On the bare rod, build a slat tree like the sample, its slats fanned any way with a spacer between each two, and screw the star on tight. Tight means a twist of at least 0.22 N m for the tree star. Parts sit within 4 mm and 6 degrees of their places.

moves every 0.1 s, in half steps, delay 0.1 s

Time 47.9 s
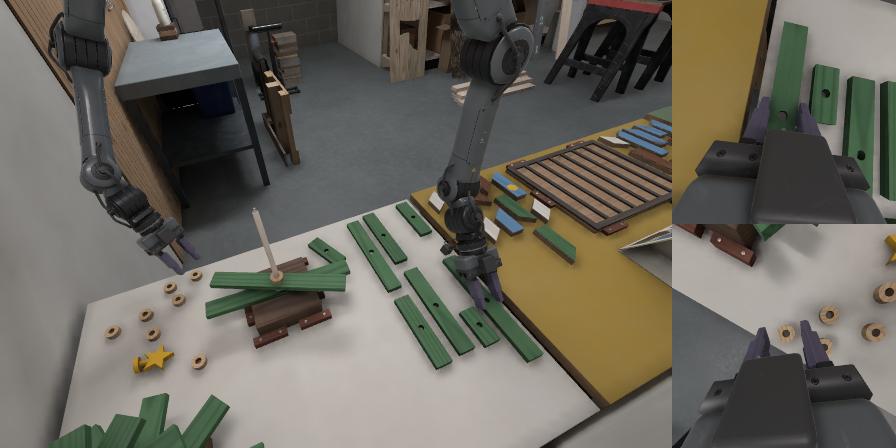C545 R389665374544587476452500412046e351548440 L582674346527572436408500461039e572550404

L469432500
L448424503e551452510
L433422503
L425426503
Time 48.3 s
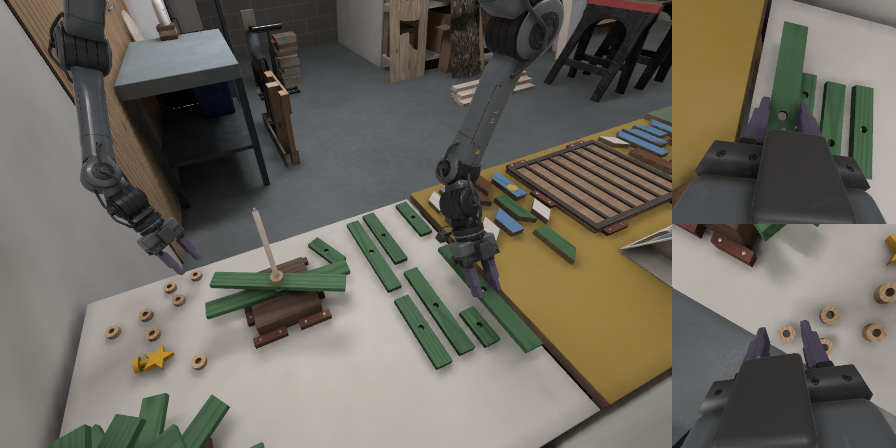C545 R390665374544587476452500412046e351548440 L574659346527572436408500461039e583540407

L423430502
L418432503
L415434502500502500500
L412436503500508500500e492506508
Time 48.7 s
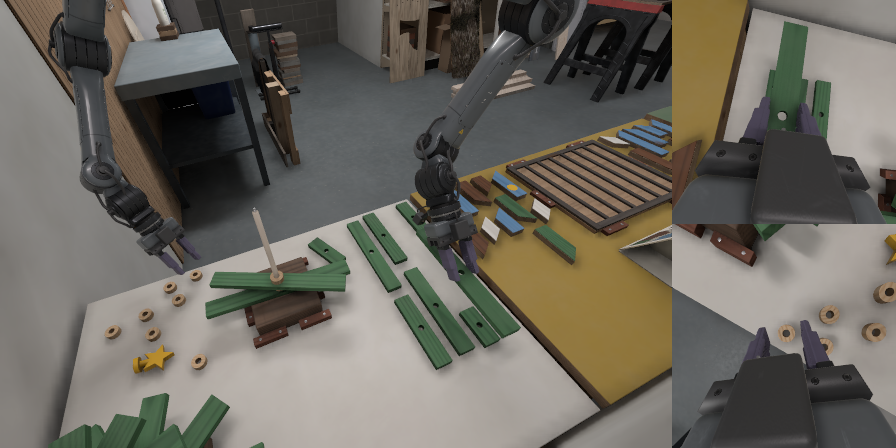C545 R390665374544587476452500412046e351548440 L556644347526572436408500462039e584537410

L410438503499514498500e490508506
L408440502498520499500
L406442502498526499500
L406442502498530499500
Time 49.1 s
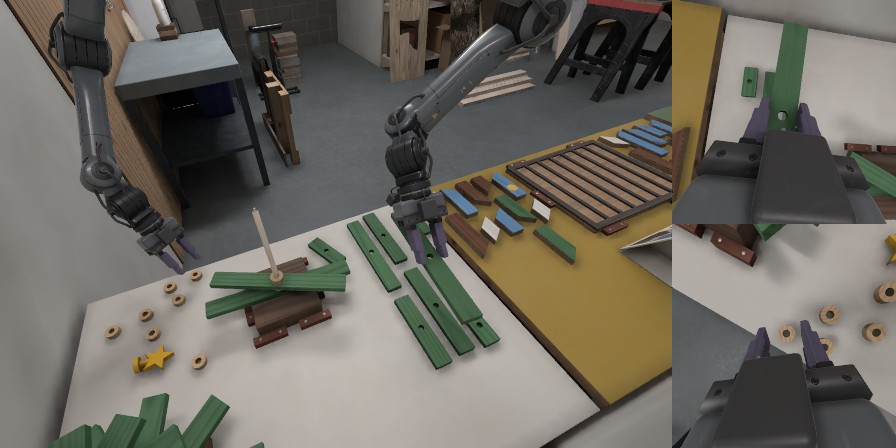C545 R389665374544587476452500412046e351548440 L536630348519572433404500473039e582538411

L404442503500530500500
L404444503500532500500
L404444503500534500500
L404444503499534502500e491512494
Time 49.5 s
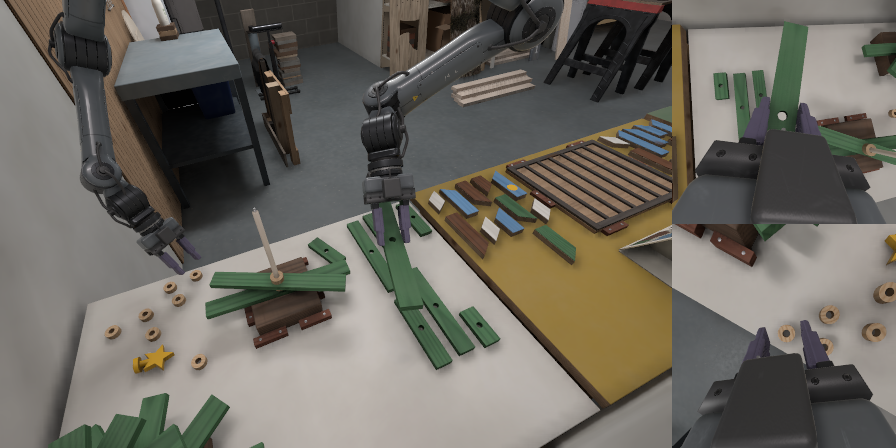C545 R389665374544587476452500412046e351548440 L515617349502572431400501497039e580540412

L404444503498534501500e488516493
L404444503498536499500
L403446505500534500500
L401448505499534502500
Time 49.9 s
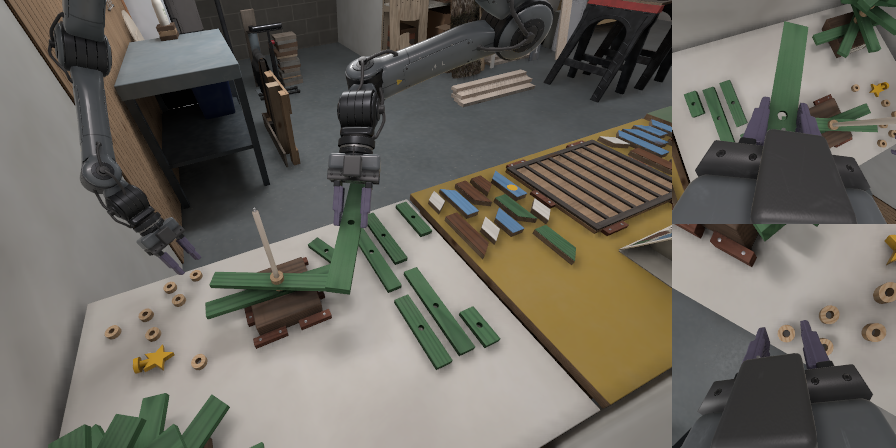C545 R389665374544587476452500412046e351548440 L494605350484572432403501524039e575545412

L401448505499532502500
L403450505500530500500
L401454505500526500500
L405468506500522500500e426542507
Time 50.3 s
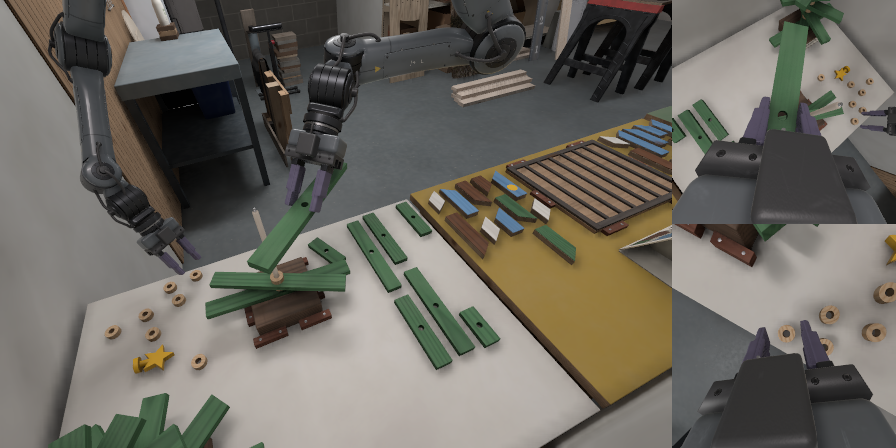C545 R390665374544587476452500412046e351548440 L472594351468572438411500546039e563553415

L414482506500518500500e429536502
L431500502500510500500e442528501
L449514503e456520501
L470518502e480512499
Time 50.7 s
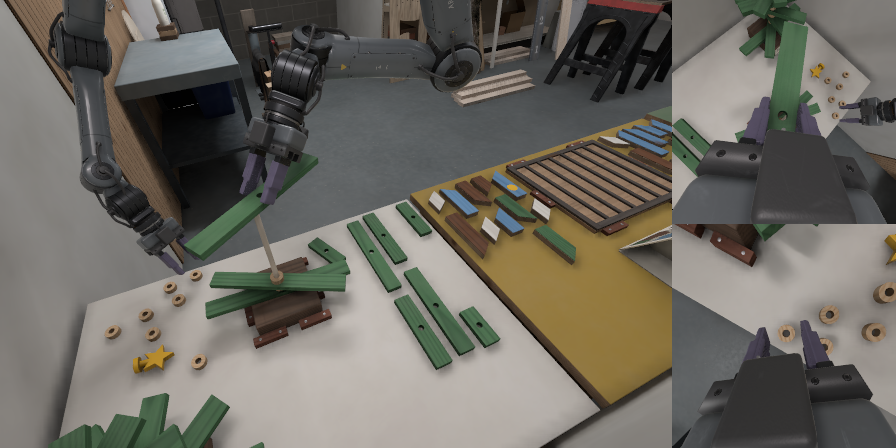C545 R389665374544587476452500412046e351548440 L455591352462572442416500555039e549559415

L489518501e497504495
Le505500495
L500504500500502500500
L500500500
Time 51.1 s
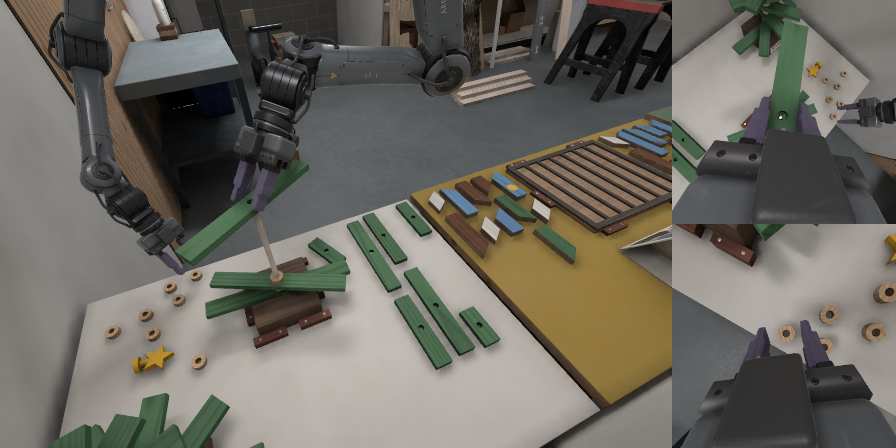C545 R390665374544587476452500412046e351548440 L452594352462572442416500555039e549560414

hold
hold
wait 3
L499502502
L499508502
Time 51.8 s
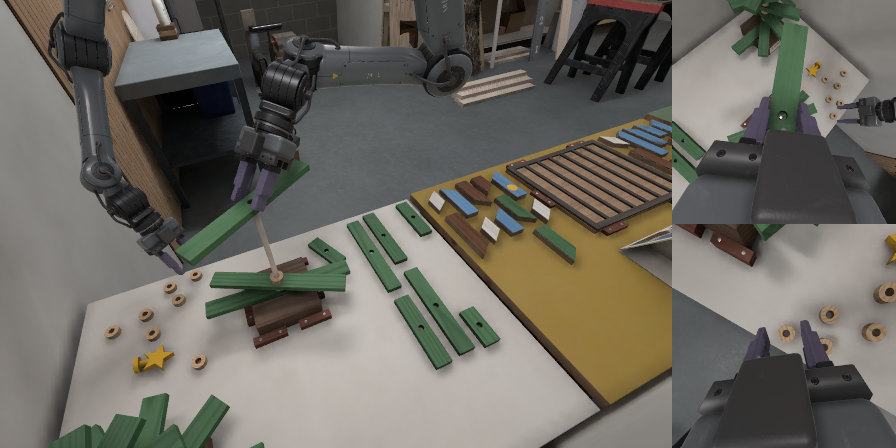C545 R389665374544587476452500412046e351548440 L452594352462572442417500555039e549559414

L500510500
L501510498
L500512500
L500512500
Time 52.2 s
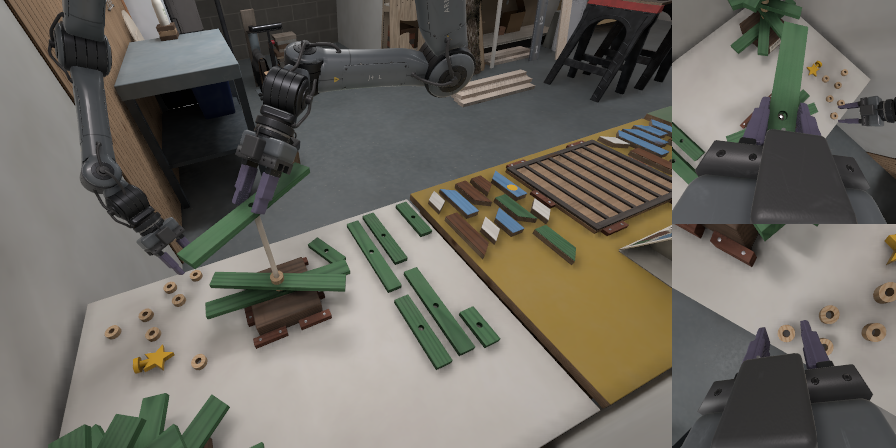C545 R389665374544587476452500412046e351548440 L452597352462572442417500555039e550559413

L500510500
hold
hold
L500502500
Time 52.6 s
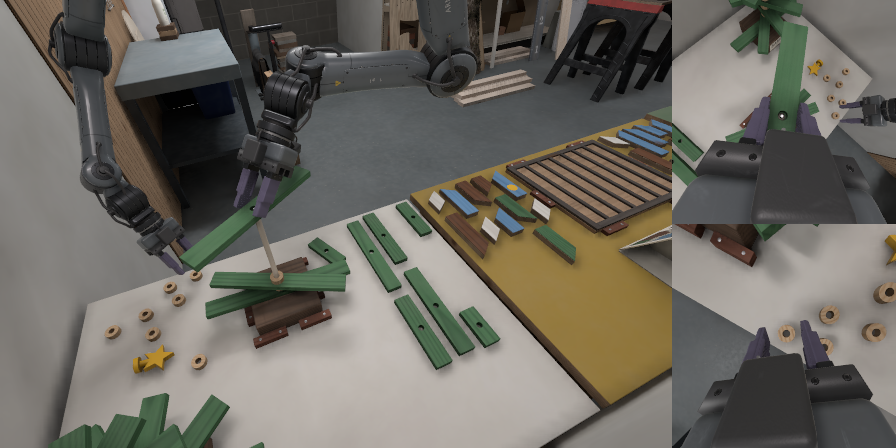C545 R390665374544587476452500412046e351548440 L452598352462572442417500555039e551559413

R500508500497500495500 L500514500500502500500
R502516499494500490500 L500530500500506500500
R504522499490500483500 L498556501499512502500
R502524499487500478500 L498580501499518502500
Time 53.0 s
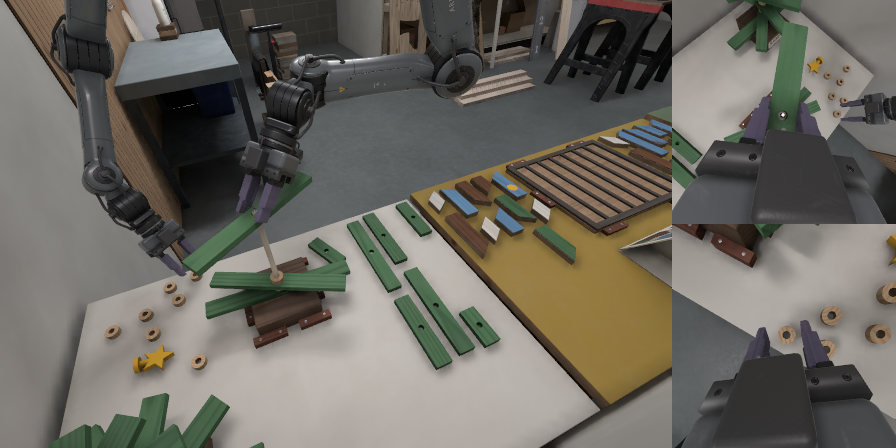C545 R390668374550582473452500412046e354550437 L452606352459572444419500559039e555559409

R500522500489500480500 L498594501500522500500
R498520499491500485500 L498598501500524500500
R500520500495500488500 L498598501502524501500
R501518498 L498598501502522501500
